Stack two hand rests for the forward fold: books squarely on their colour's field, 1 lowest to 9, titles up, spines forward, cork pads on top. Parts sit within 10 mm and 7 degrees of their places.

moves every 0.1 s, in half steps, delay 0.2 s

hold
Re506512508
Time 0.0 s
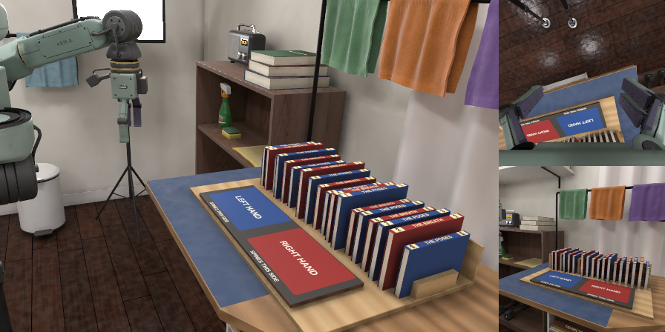C521 R432576488500600500488500599120e348547493

Re515532521
Re524542527
Re519536522
hold
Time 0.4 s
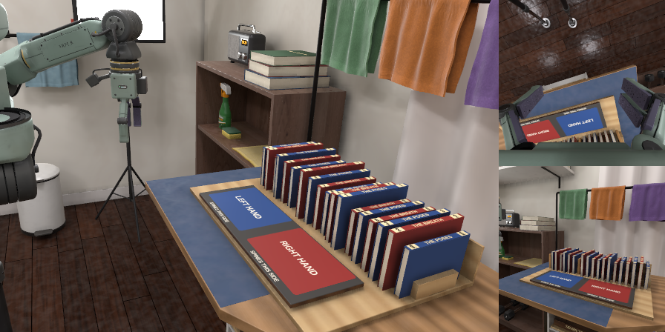C521 R432576488501600500488500599120e351553496

hold
hold
B500498504
B499491513
B499482526
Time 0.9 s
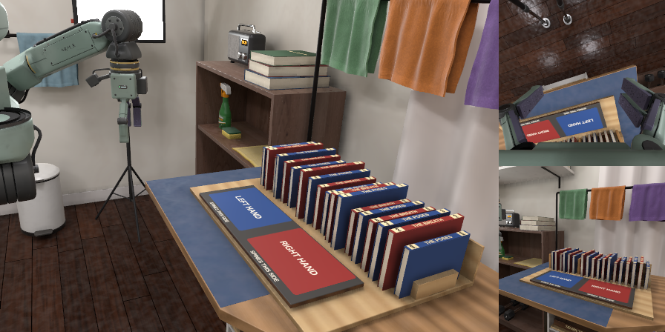C521 R432576488500600500488500599120e352555497

B498474539
B498468548
B498464554
B499463555
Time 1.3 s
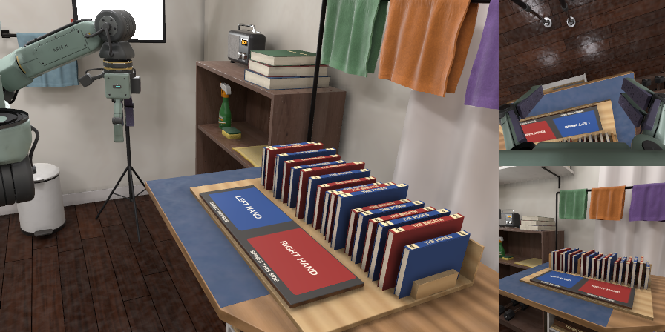C521 R426576488500600500479500598120e343555488

B499464553
B499468548
B499473541
B499481529
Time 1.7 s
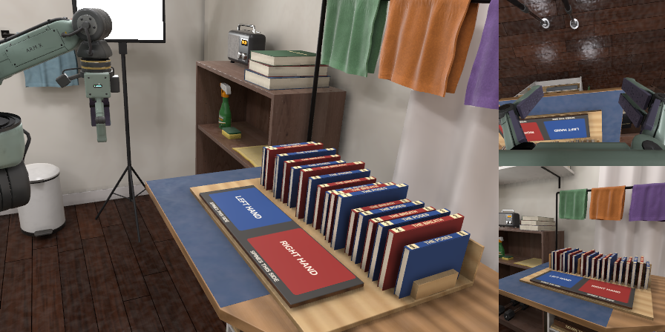C521 R414576486501600500464500593120e333555473

B499489516
hold
hold
hold
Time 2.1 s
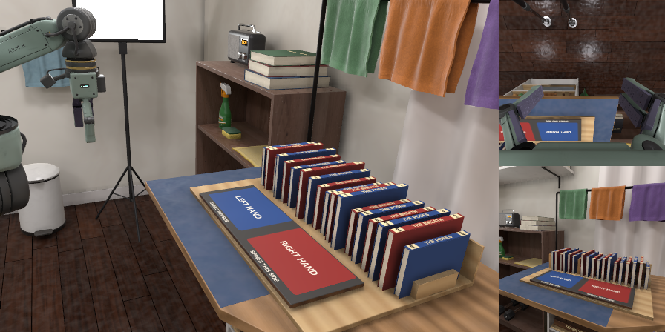C521 R409576484501600500456500590120e330555467

hold
hold
hold
R503500503
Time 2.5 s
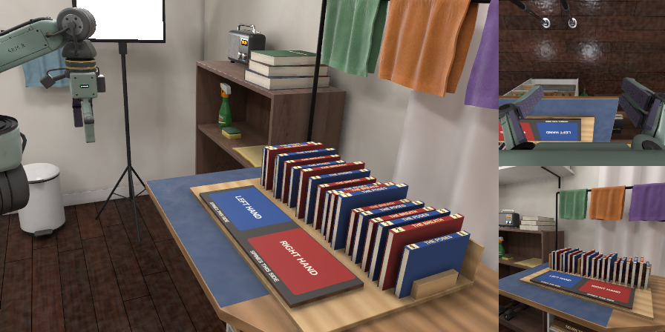C521 R409576484500600500457500590120e330555467

R511498507501500498500
R521494514503500497500
R534492521503500497500e526500526
R547490527503500495500e536502534
R560488532504500493500e547502541
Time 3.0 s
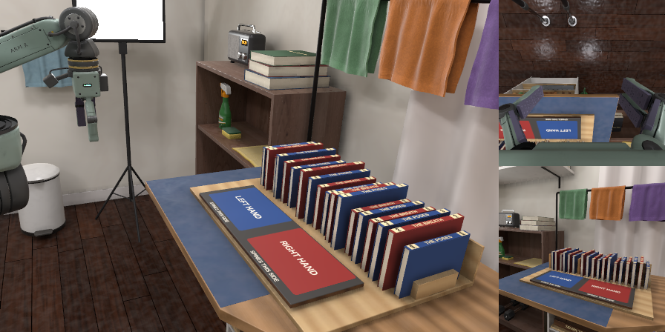C521 R413575486502600501457500590120e333555470

R573486536506502491500e555498543
R585484539507502489500e566498546
R597482538507500487500e576500549
R608480537507500487500e583498547
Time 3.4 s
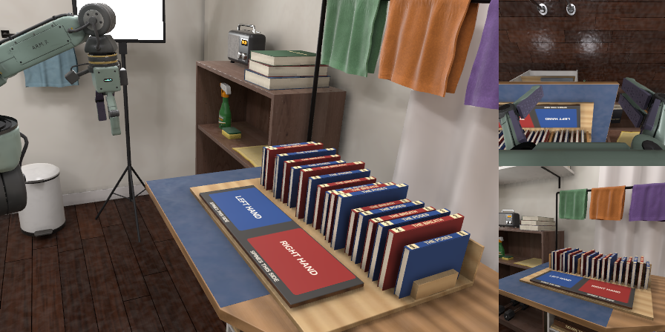C521 R426572493507600504457499590120e345554480

R619482534507500487500e595498546
R625482527508500486500e601498539
R633482521508500486500e607500534
R638482512506500485500e611502527
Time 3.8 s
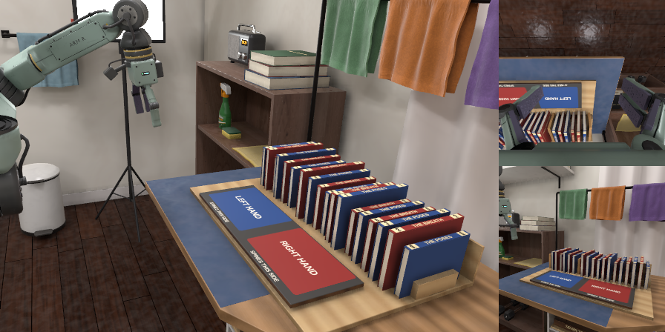C521 R450568501515598508457499590120e366554490

R642484504506498485500e619498519
R640486496507498487500e617500510
R638486485507500487500e615498502
R634488478506500487500e609498494
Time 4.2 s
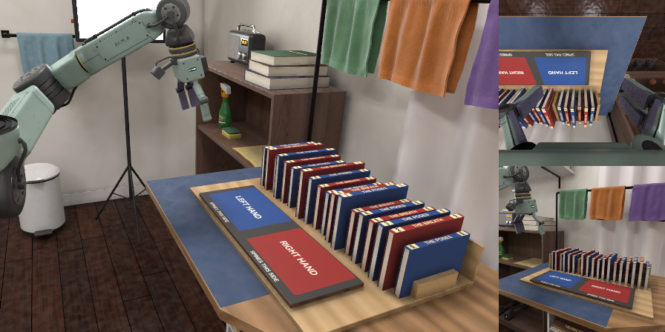C521 R480565504524596512457500590120e392553494

R627490472505498489500e605498486
R618492467505498489500e598498480
R609492463504500491500e589500476
R597494462504500491500e577500475
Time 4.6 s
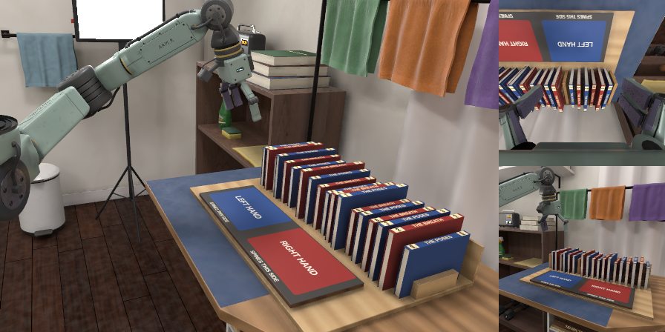C521 R508563499531594515456500590120e415552491

R584496462504500491500e569500475
R569498465e558502476
R558496468503500495500e547500477
R544498474
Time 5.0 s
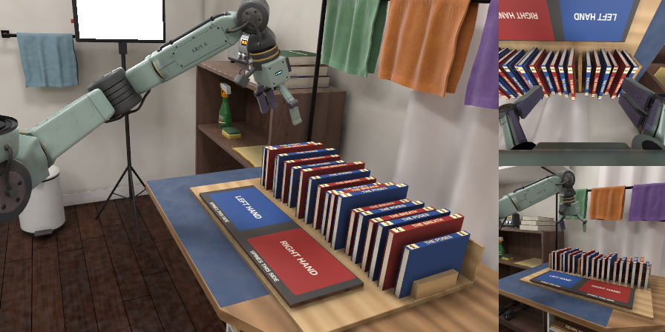C521 R528562491535592517456500590120e431552486

R529498483501500496500
R517498490
R507500496501500498500
hold
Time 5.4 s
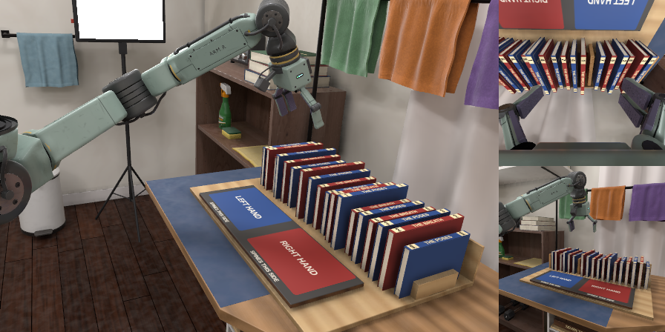C521 R537561486537591518456500590120e437552482

hold
hold
R507512506501500496460
R514526510503500495460
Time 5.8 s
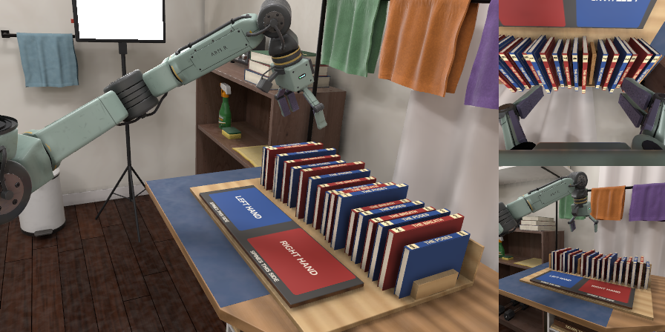C521 R537561486538591519456500590120e437552483

R517532513504500493460
R519532513504500493460
R519532515504500493460
R521536516504500491460
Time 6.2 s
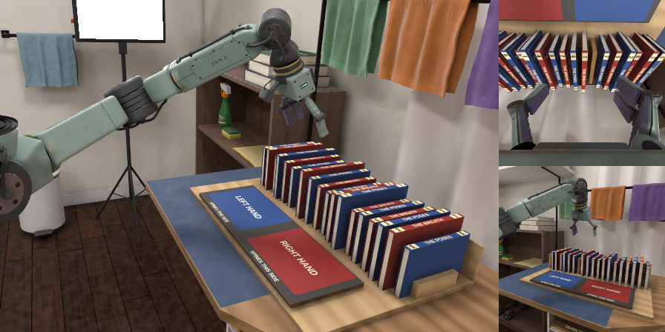C521 R541567488542588521456500590098e436557484

R523538516503500490460
R521538516503500490460
R518530511504500493460
R514522510503500495460
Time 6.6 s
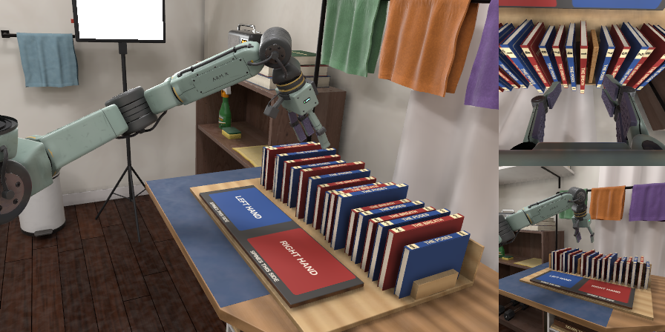C521 R545575492548585523456500590061e435563486

R513520507503500495467
R512520509502500494500e495510505
R511516507
R507512504
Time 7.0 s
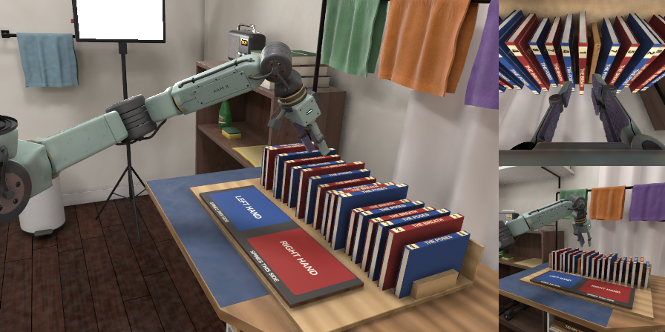C521 R548580494551582525456500590025e435566487

hold
hold
R500500500
hold
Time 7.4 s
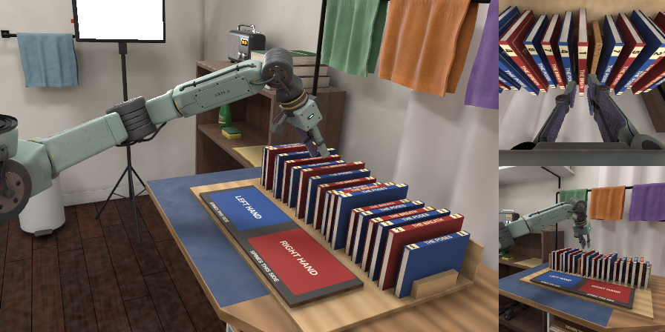C521 R549582494551582525456500590019e435567487

R502502501
R511516507502502501500
R524534512
R535554517
R539562518
R529546514
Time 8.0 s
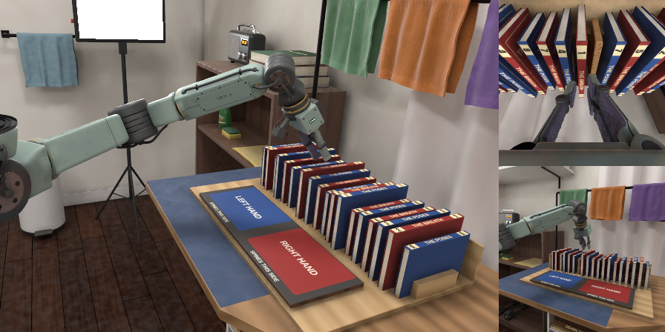C521 R553587496551582525457500590019e438571486

R517524507
R505510503
hold
hold
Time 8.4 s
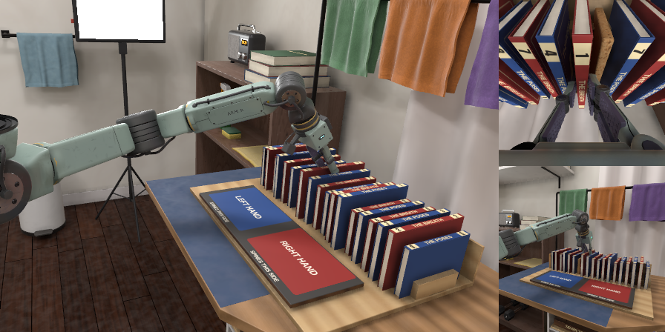C521 R558595499551582525457500590019e441574484

R500498500500500500487
hold
hold
hold
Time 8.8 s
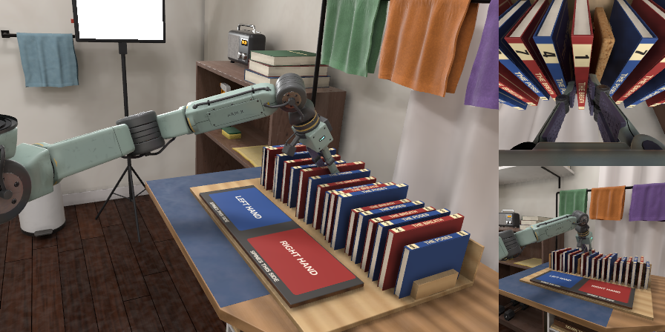C521 R558596499551582525456500590017e441574484

hold
hold
R500498500
R500486500
